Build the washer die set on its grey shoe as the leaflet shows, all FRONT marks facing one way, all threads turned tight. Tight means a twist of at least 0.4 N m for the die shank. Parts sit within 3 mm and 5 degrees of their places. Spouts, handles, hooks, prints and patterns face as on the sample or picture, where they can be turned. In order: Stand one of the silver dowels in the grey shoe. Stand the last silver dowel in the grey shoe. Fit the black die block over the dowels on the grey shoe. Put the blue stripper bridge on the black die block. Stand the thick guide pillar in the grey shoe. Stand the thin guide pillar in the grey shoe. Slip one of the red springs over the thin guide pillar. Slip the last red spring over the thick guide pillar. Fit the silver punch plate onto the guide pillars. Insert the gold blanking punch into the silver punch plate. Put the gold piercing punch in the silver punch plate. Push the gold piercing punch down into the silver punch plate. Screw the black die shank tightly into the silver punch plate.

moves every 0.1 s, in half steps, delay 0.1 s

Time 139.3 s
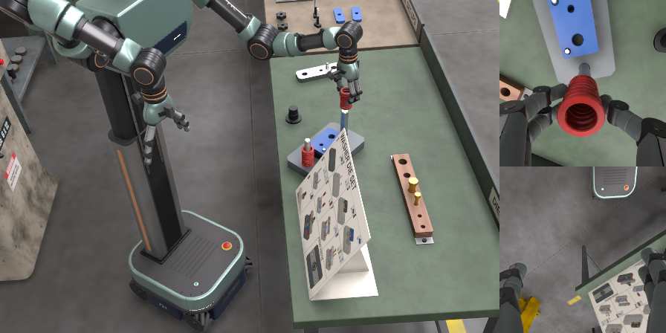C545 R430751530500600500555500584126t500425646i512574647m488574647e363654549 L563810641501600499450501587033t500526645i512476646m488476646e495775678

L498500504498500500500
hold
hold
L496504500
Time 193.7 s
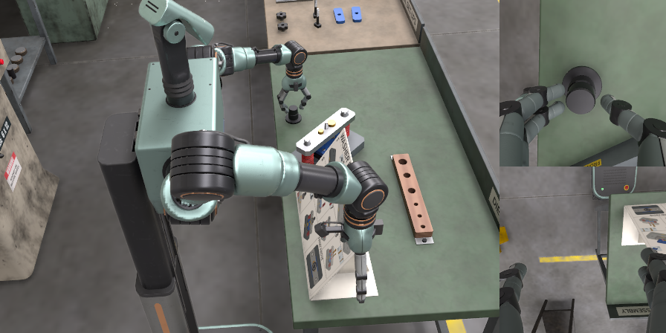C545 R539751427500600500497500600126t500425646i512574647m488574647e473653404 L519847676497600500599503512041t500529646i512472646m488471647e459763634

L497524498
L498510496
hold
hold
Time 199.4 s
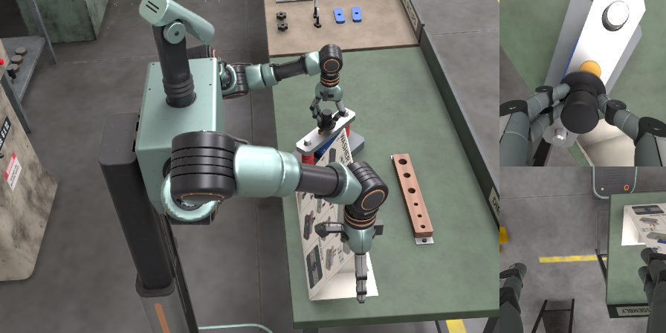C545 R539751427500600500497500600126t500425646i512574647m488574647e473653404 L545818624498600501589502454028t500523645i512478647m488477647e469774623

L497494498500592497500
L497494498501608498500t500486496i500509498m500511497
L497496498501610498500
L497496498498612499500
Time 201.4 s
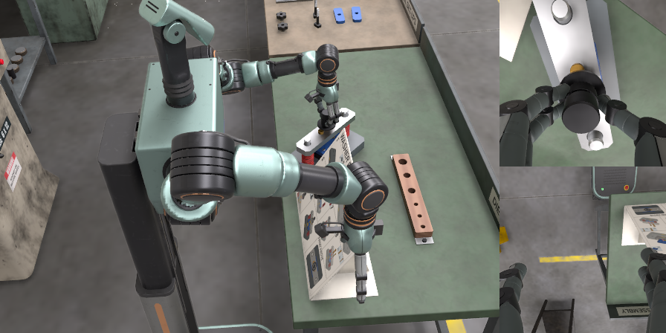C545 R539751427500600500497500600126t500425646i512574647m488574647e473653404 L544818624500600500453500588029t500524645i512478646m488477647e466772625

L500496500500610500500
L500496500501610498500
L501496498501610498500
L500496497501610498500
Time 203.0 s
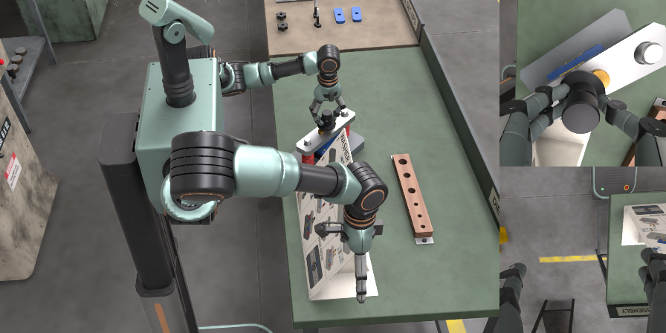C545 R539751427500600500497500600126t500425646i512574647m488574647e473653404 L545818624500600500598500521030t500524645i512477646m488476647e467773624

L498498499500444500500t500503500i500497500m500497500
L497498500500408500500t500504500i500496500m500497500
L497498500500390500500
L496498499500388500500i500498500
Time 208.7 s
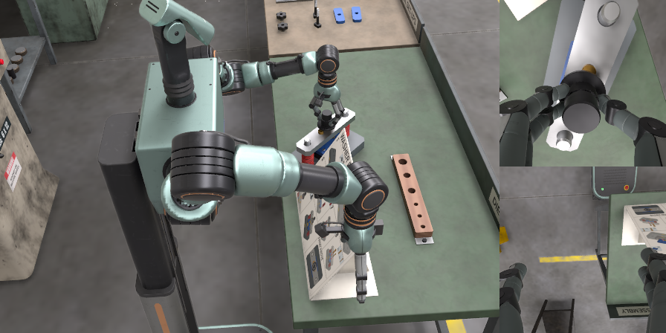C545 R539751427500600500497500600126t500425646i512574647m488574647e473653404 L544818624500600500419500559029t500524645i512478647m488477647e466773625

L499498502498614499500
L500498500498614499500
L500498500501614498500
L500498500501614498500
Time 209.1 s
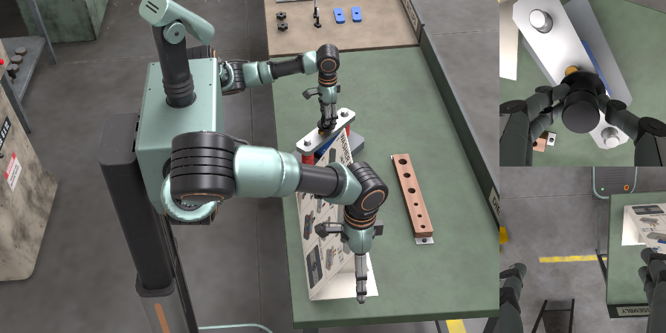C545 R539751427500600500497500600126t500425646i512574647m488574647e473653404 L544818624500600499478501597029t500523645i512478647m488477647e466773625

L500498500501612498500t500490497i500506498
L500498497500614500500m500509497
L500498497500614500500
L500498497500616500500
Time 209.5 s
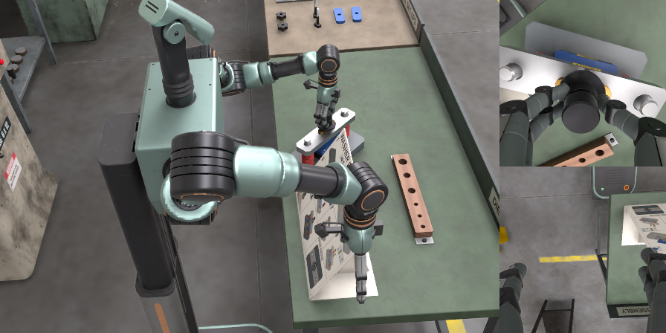C545 R539751427500600500497500600126t500425646i512574647m488574647e473653404 L545818624500600500555500584029t500523645i512477647m488477647e467773624

L500498497501608498500
L498498499501570498500
Lt500491497
hold
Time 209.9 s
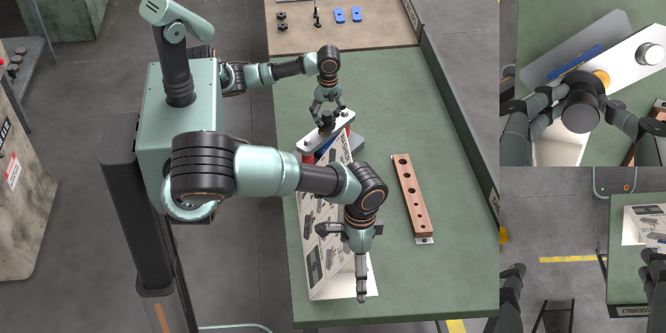C545 R539751427500600500497500600126t500425646i512574647m488574647e473653404 L545819624500600500598500518029t500523645i512477647m488476647e467774624

L498498499t500490497m500510497
Lt500492498i500505499m500508498
L498498499498498499500t500497499i500502499m500503499
L498498499498496499500t500501500i500499500m500499500
L498498499500490500500t500502500i500498500m500498500
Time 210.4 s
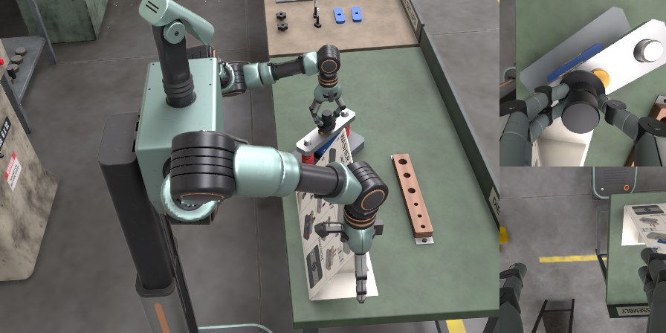C545 R539751427500600500497500600126t500425646i512574647m488574647e473653404 L545819624500600500599500517030t500523645i512477647m488476647e467774624

L498498499500478500500t500504500i500497500m500497500
L497498500500444500500t500504500i500496500m500496500
L497498500500408500500i500496500
L496498499500392500500
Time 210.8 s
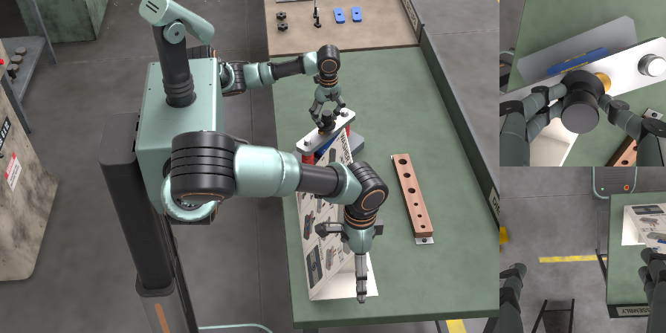C545 R539751427500600500497500600126t500425646i512574647m488574647e473653404 L545819624500600500589500545038t500527646i512473647m488472647e467773624

L496498499500388500500t500501500i500499500m500500499
L494498501499384502500t500501500
L494498501499384502500
L496498499500386500500
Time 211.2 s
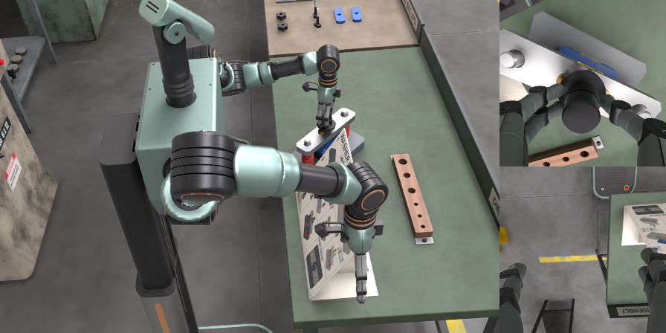C545 R539751427500600500497500600126t500425646i512574647m488574647e473653404 L545819624500600500529501596040t500529646i512471647m488472646e466773624

L496498499500384500500
L496498499500386500500
L496498499500386500500
L497498498500384500500
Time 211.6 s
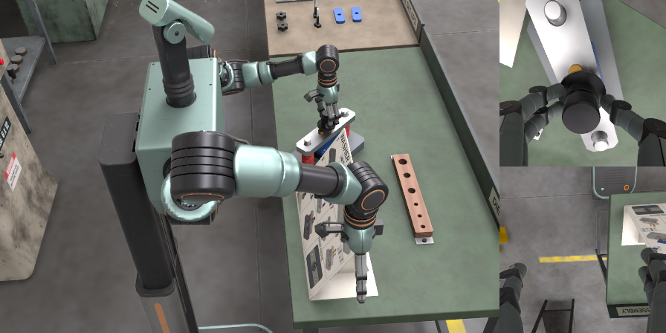C545 R539751427500600500497500600126t500425646i512574647m488574647e473653404 L544819624500600500459500591041t500529646i512471647m488472646e466773625

L497498498500384500500
L497498498500386500500
L497498498500386500500
L498498499499386502500
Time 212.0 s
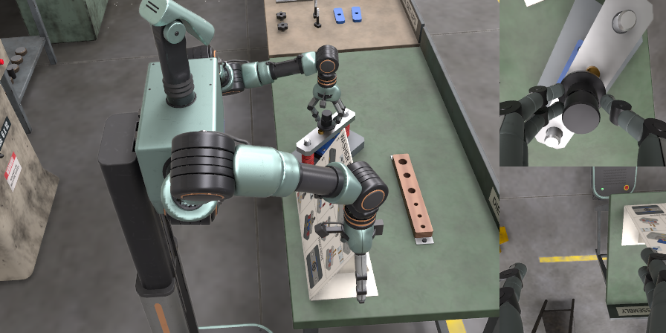C545 R539751427500600500497500600126t500425646i512574647m488574647e473653404 L544819624500600500403500523041t500529646i512471647m488472646e465773625

L498498499500384500500
L498498499500384500500
L497498498500386500500
L497498498500388500500
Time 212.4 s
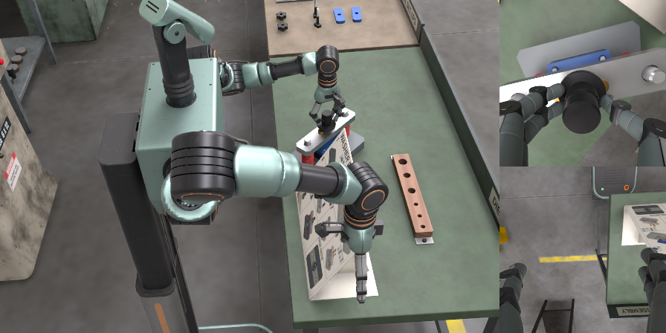C545 R539751427500600500497500600126t500425646i512574647m488574647e473653404 L544819624500600500412500452041t500529646i512471647m488472646e466773625

L500496497500386500500
L500498497500386500500
L498498499500386500500
L498498499500386500500
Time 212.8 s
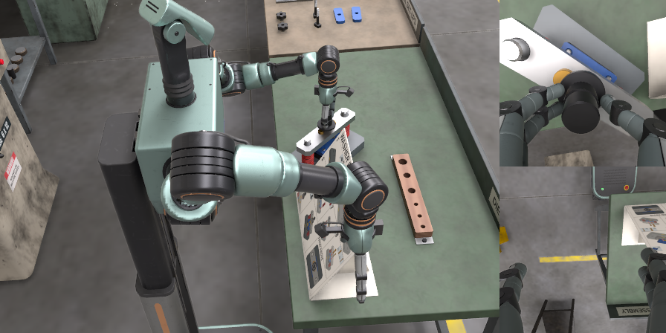C545 R539751427500600500497500600126t500425646i512574647m488574647e473653404 L545819623500600500485500401041t500529646i512471647m488472646e466774624

L500498500500386500500
L500498500500386500500
L499498502500386500500
L499498502500388500500
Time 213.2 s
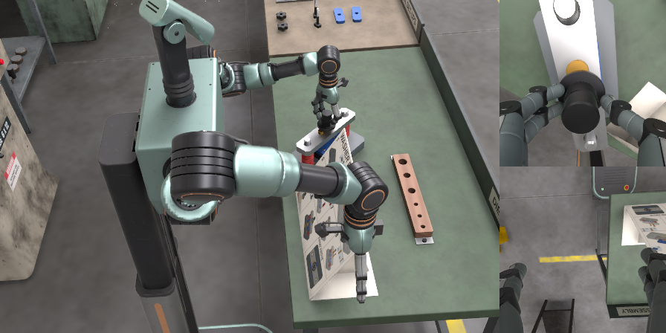C545 R539751427500600500497500600126t500425646i512574647m488574647e473653404 L545819623500600500563500422041t500529646i512471647m488472646e467774624

L499498502500394500500
L498496499500432500500
L498496499500474500500
hold
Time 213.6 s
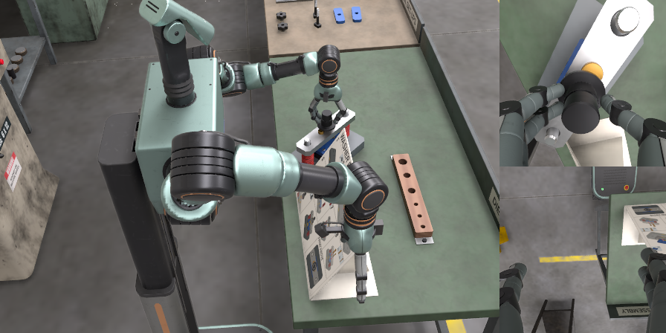C545 R539751427500600500497500600126t500425646i512574647m488574647e473653404 L545818624500600500596500471041t500529646i512471647m488472646e467774624

hold
Lt500496500i500504500m500503500
L497498498501504498500t500495500i500505500m500504500
L497498498501506498500t500495500i500505500m500504500
L497498500500508500500t500495500i500505500m500504500
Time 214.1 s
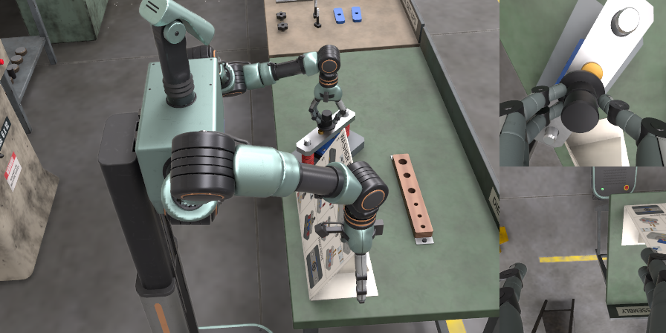C545 R539751427500600500497500600126t500425646i512574647m488574647e473653404 L545818623500600500596500470034t500526646i512474647m488474646e467774624

L497498500500512500500t500495500i500500499m500504501
L498498499500522500500t500499500m500504501
L498500499500556500500t500495498i500505498m500502499
L496500499500592500500t500491497i500510498m500505498
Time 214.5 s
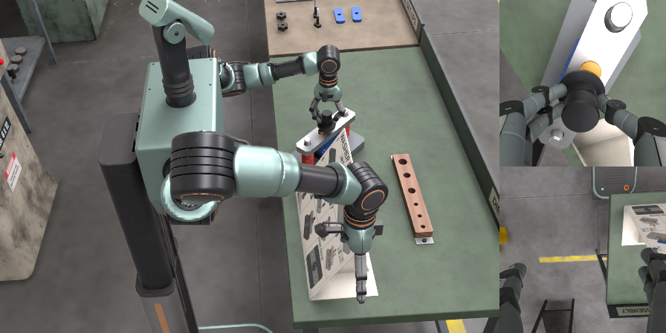C545 R539751427500600500497500600126t500425646i512574647m488574647e473653404 L545818623500600500591500458032t500524646i512474646m488476647e467774624

L497498500501610498500t500490496i500511498m500506497
L497498500501612498500t500491497i500509498
L497498500500614500500
L497498500500612500500t500490497i500509498m500506498
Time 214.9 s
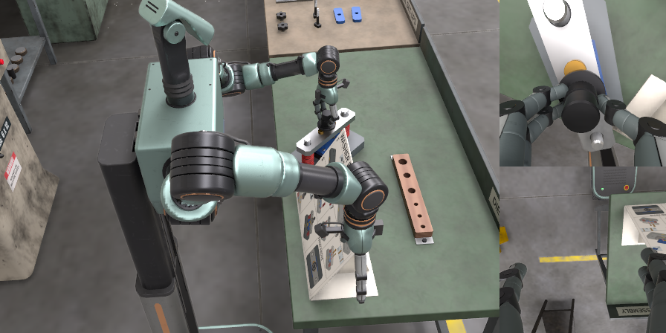C545 R539751427500600500497500600126t500425646i512574647m488574647e473653404 L545819623500600501535500406029t500523645i512476646m488477646e466774624

L497498500500614500500t500489496i500510498m500507498
L497498500500614500500t500487496i500511498m500508498
L497498500500616500500
L497498500498616499500
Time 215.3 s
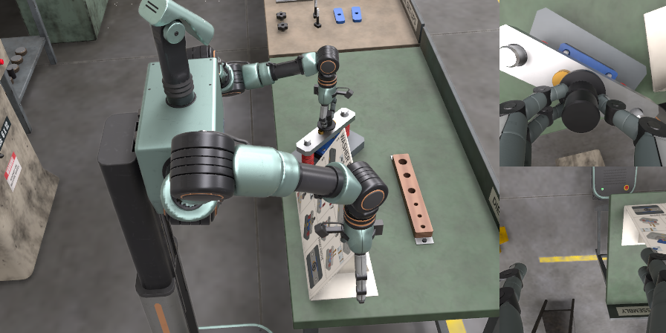C545 R539751427500600500497500600126t500425646i512574647m488574647e473653404 L544819623500600500456500410029t500523645i512476646m488477646e466773624

L498498499498616499500
L498498499500614500500
L498498499501614498500
L498498499500616500500
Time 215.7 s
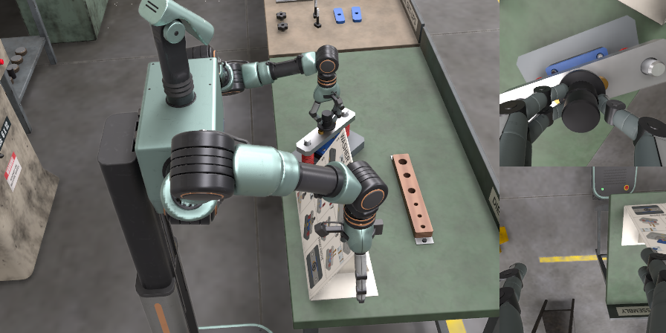C545 R539751427500600500497500600126t500425646i512574647m488574647e473653404 L544819624500600500405500470029t500523645i512476647m488477646e466773625

L498498499500616500500
L498498499500614500500
L498498499500612500500
L498498499500612500500
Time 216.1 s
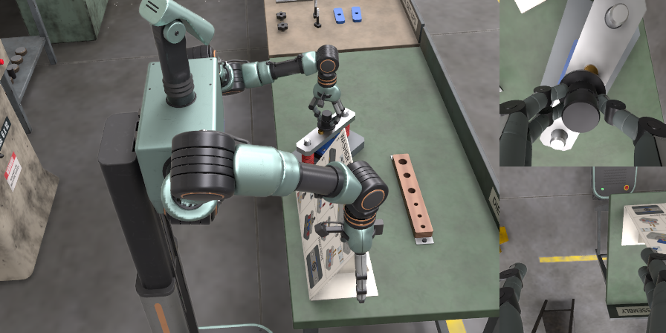C545 R539751427500600500497500600126t500425646i512574647m488574647e473653404 L544819624500600500414500550029t500523645i512476647m488477646e466773625

L498498499501614498500
L498498499501616498500
L498498499500614500500
L498498499500612500500
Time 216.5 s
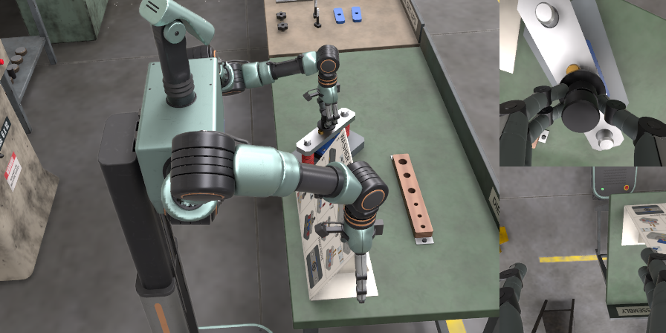C545 R539751427500600500497500600126t500425646i512574647m488574647e473653404 L545819624500600500478500597029t500523645i512476647m488477646e466773625

L498498499500614500500
L498498499501614498500
L498498499501614498500
L498498499501614498500
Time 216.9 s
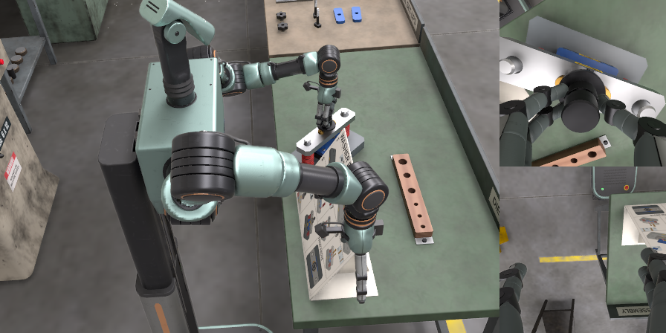C545 R539751427500600500497500600126t500425646i512574647m488574647e473653404 L545819624500600500556500583029t500522645i512476647m488477646e467773624

L498498499500614500500
L498498499500608500500
L498498499500568500500
L497498500501528498500
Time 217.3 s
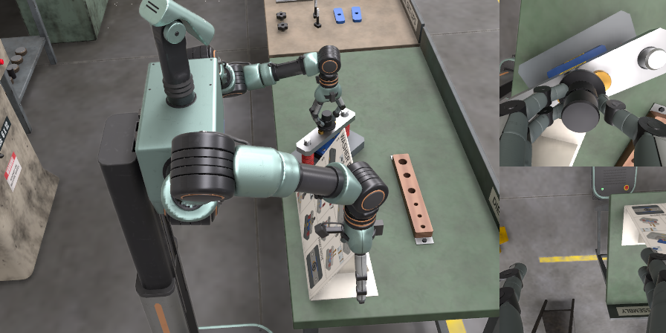C545 R539751427500600500497500600126t500425646i512574647m488574647e473653404 L545819624499600500598501521029t500522645i512476647m488477646e467774624

L497498500
hold
Lt500491497i500508498m500506498
L497498500498498499500t500497499i500503499m500502499
L497498500498494499500t500501500i500499500m500499500
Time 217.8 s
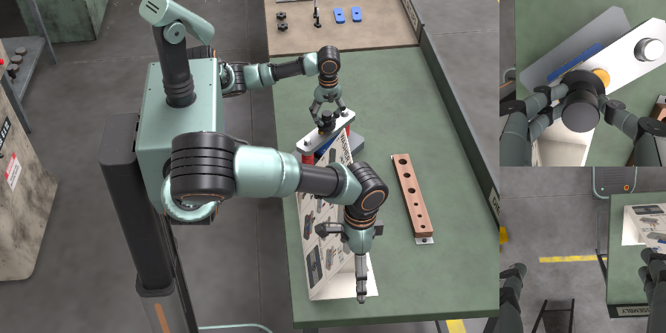C545 R539751427500600500497500600126t500425646i512574647m488574647e473653404 L545819624500600501599500516029t500522645i512476647m488477646e467774624

L497498500500488500500t500502500i500498500m500498500
L497498500500478500500t500503500i500497500m500497500
L497498500500444500500t500504500i500496500m500496500
L497498500500408500500
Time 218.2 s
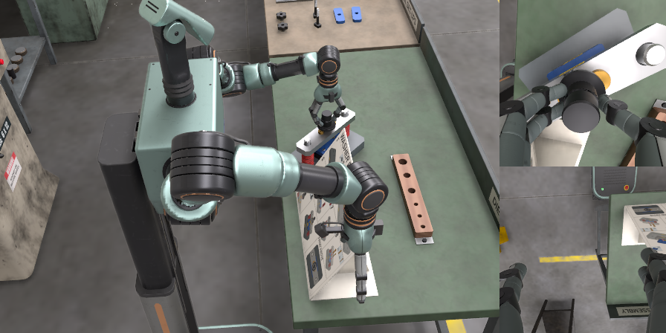C545 R539751427500600500497500600126t500425646i512574647m488574647e473653404 L545819624500600500597500525034t500525646i512474647m488475646e467774624

L497498500500390500500t500503500i500499500m500499500
L497498500500386500500m500499500
L496498499500388500500
L496498499499386502500
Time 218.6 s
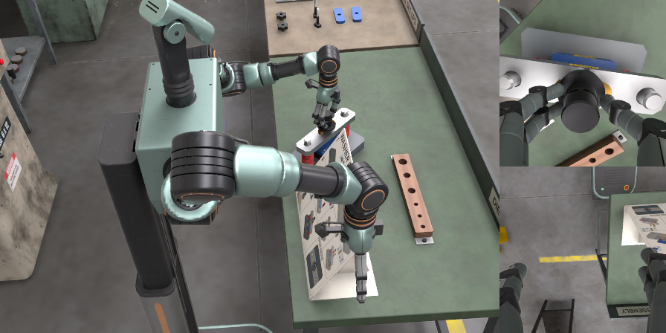C545 R539751427500600500497500600126t500425646i512574647m488574647e473653404 L545819624500600500556500583040t500529646i512471647m488472646e467773624

L496498499500386500500
L496498499500386500500
L496498499500386500500
L496498499500388500500
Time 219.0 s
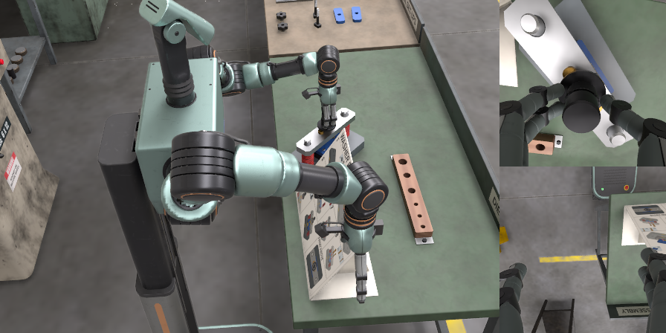C545 R539751427500600500497500600126t500425646i512574647m488574647e473653404 L545819624500600500488500599040t500529646i512471647m488472646e466773624

L496498499500386500500
L497498498500386500500
L497498498500388500500
L497498498500386500500
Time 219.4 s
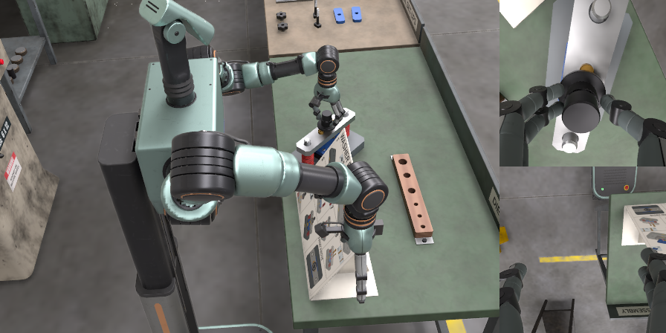C545 R539751427500600500497500600126t500425646i512574647m488574647e473653404 L544819624500600500414500550040t500529646i512471647m488472646e466773625

L497498498500386500500
L497498498500386500500
L498498499500384500500
L498498499500388500500
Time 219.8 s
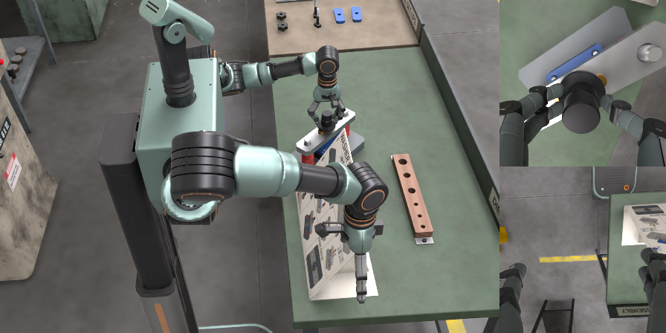C545 R539751427500600500497500600126t500425646i512574647m488574647e473653404 L544819624500600500402500481040t500529646i512471647m488472646e466773625

L500498497500384500500
L500498497500386500500
L498498499500386500500
L498498499500388500500
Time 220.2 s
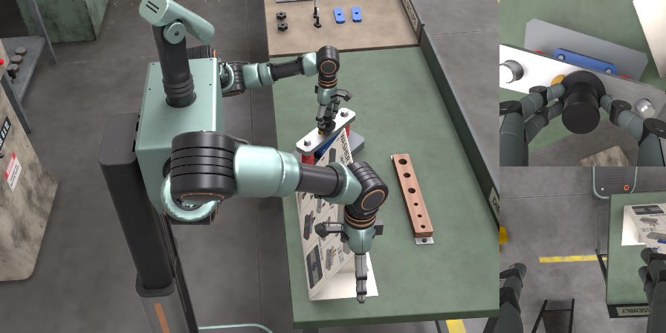C545 R539751427500600500497500600126t500425646i512574647m488574647e473653404 L545819623500600500456500410040t500529646i512471647m488472646e466774624

L498498499500388500500
L500498500500384500500
L500498500500386500500
L500498500500384500500
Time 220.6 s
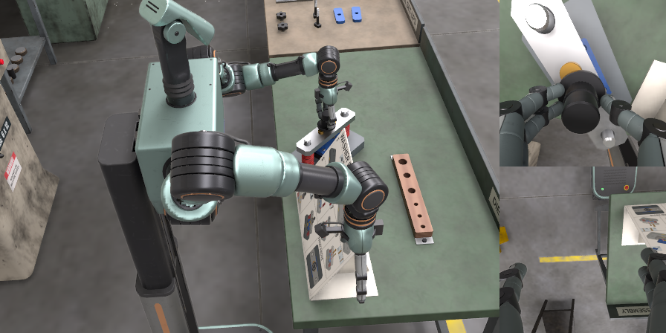C545 R539751427500600500497500600126t500425646i512574647m488574647e473653404 L545819623500600500525500403040t500529646i512471647m488472646e466774624

L497496500500388500500
L497496500500394500500
L497498500500430500500
L498498499500474500500
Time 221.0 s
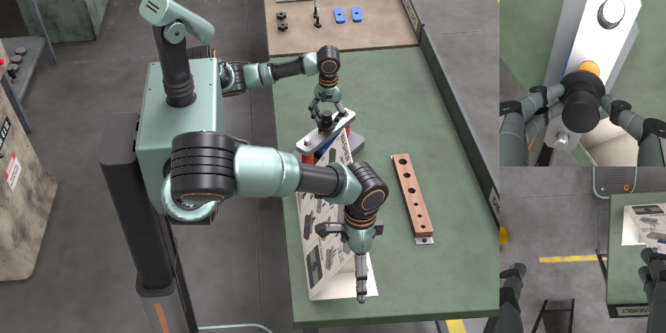C545 R539751427500600500497500600126t500425646i512574647m488574647e473653404 L545819624500600500592500461040t500529646i512471647m488472646e467774624

L498498499
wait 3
L497498500
hold
hold
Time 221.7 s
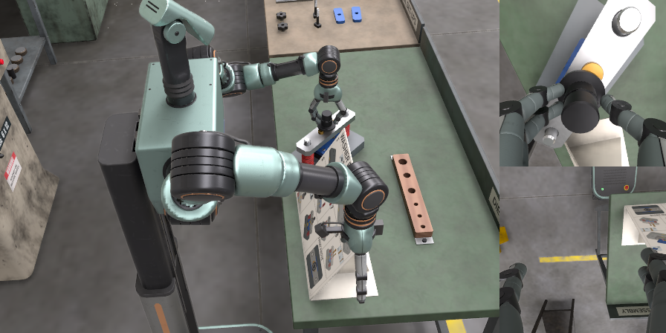C545 R539751427500600500497500600126t500425646i512574647m488574647e473653404 L545819624500600500596500471040t500529646i512471647m488472646e467774624

hold
Lt500495500i500506500m500505500
L497498500500502500500
L497498500500504500500t500495500
L497496500500506500500t500498500i500506500m500504500
L498496499500512500500i500501500m500501500
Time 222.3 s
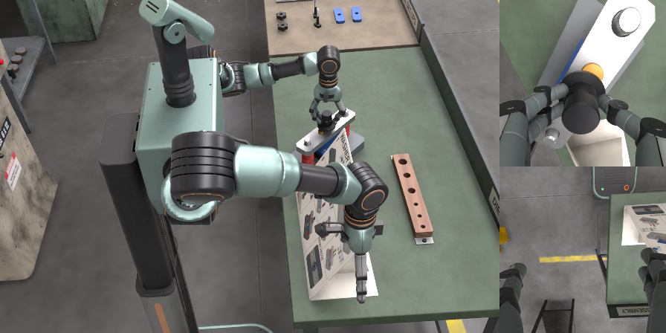C545 R539751427500600500497500600126t500425646i512574647m488574647e473653404 L545819624500600500595500470033t500525646i512476647m488476646e467774624

L497498498501524498500t500494498i500505498m500503499
L497498498501556498500t500488496i500508497m500507498
L497498500500590500500t500486495i500512496m500509497
L497498500500608500500
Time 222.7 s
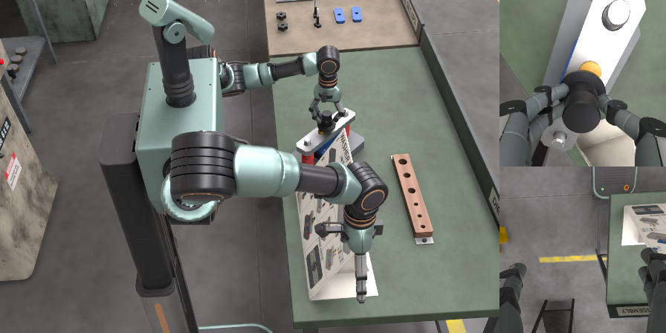C545 R539751427500600500497500600126t500425646i512574647m488574647e473653404 L545819624500600500587500451030t500524645i512476647m488477646e466774624

L497498500501614498500m500508498
L497498500501616498500
L497498500500614500500
L497498500500614500500
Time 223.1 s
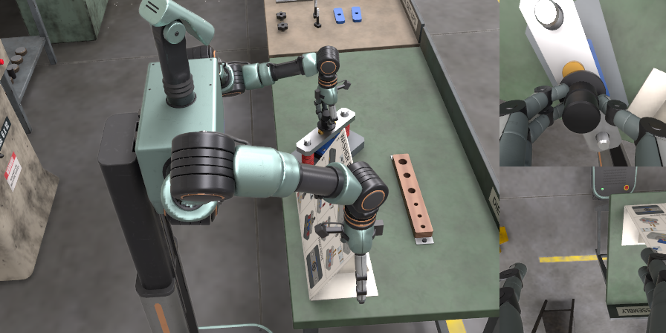C545 R539751427500600500497500600126t500425646i512574647m488574647e473653404 L545819623500600500525500403029t500523645i512477647m488478646e466774624

L497498500500614500500
L497498500500614500500
L497498500500614500500
L497498500498614499500
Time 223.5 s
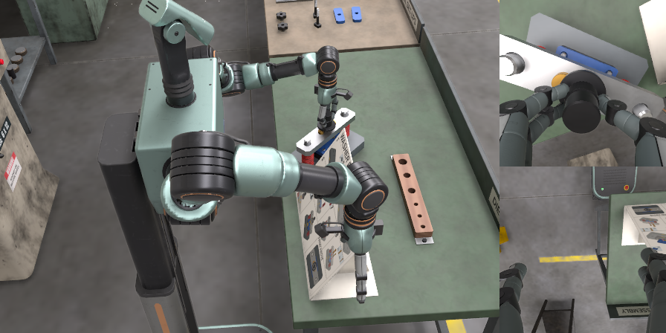C545 R539751427500600500497500600126t500425646i512574647m488574647e473653404 L544819624500600500447500415029t500523645i512477647m488478646e466774624

L496498502498614499500
L496498502501616498500
L497498500501612498500
L497496500500614500500
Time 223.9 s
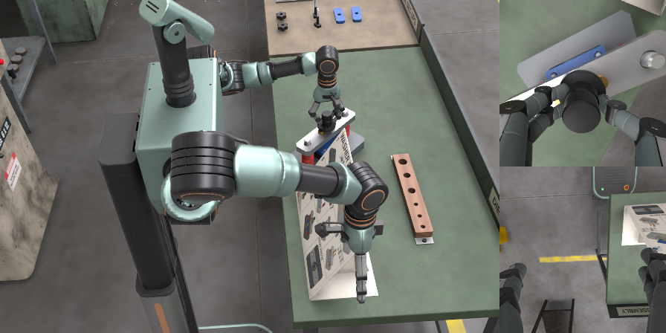C545 R539751427500600500497500600126t500425646i512574647m488574647e473653404 L544819624500600500402500481029t500523645i512477647m488478646e465773625

L499498502500616500500
L499498502500614500500
L497496500501612498500
L499498502501616498500
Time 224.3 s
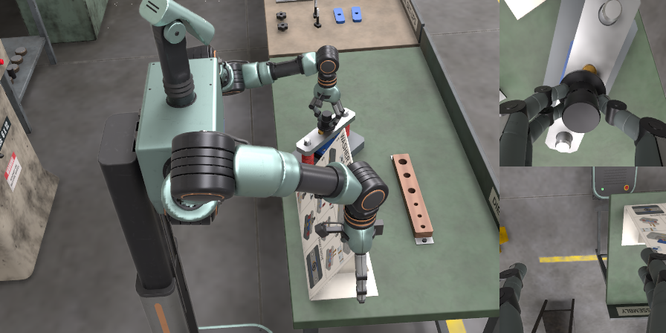C545 R539751427500600500497500600126t500425646i512574647m488574647e473653404 L544819624500600500419500558029t500523645i512477647m488478646e466773625

L499498502500614500500
L499496502500614500500
L499498502500612500500
L499498502500614500500
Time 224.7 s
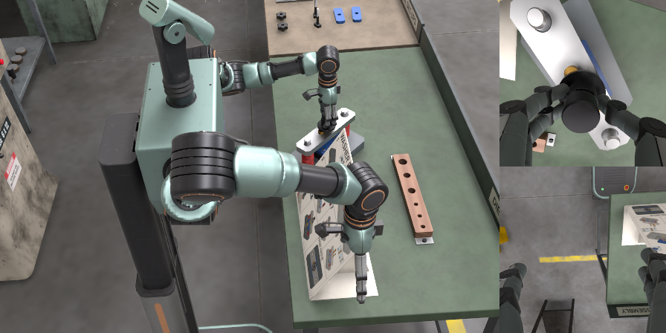C545 R539751427500600500497500600126t500425646i512574647m488574647e473653404 L545819624500600500488500599029t500523645i512477647m488478646e466773625

L498498499501614498500
L498498499501612498500
L498498499500614500500
L498498499500614500500
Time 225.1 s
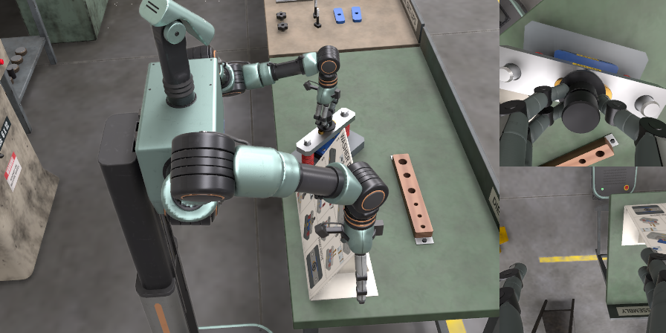C545 R539751427500600500497500600126t500425646i512574647m488574647e473653404 L545819624500600500563500577029t500523645i512477647m488478646e466773624

L498498499501608498500
L497498500501568498500
L497496500500526500500
hold
